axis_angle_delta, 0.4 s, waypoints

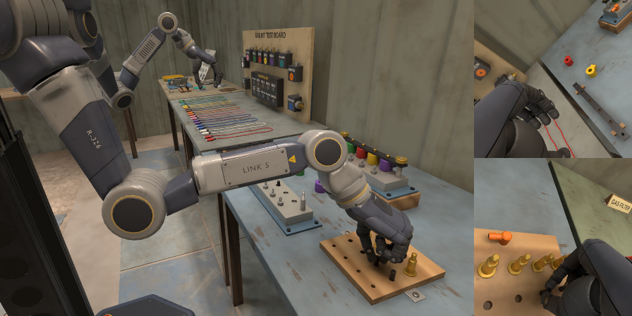R 558 -388 35, 0 -1 -100, 79 -62 0, 0, tips 15 38 124, 16 56 125, 6 44 72, -10 40 64, -21 39 57. L 439 346 251, 0 0 -100, -98 18 0, 39, tips 15 -20 124, 21 -75 125, 4 -74 125, -12 -75 122, -27 -77 109. Base. Camera 204 -688 425, 28 87 -41, 94 -33 -5

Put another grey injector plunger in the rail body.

right position: -0.1 1.1 4.2; rotation: 0.60 0.13 0.79 0.6; thumb: 0.1 1.1 -0.3; index: 0.2 -0.9 -0.4; middle: 0.0 0.0 -0.4; ring: 0.0 0.0 -0.4; little: 0.0 0.1 -0.3
left position: 0.0 0.0 0.0; thumb: 0.0 0.0 0.0; index: 0.0 0.0 0.0; middle: 0.0 0.0 0.0; little: 0.0 0.0 0.0
base: 0.0 0.0 0.0
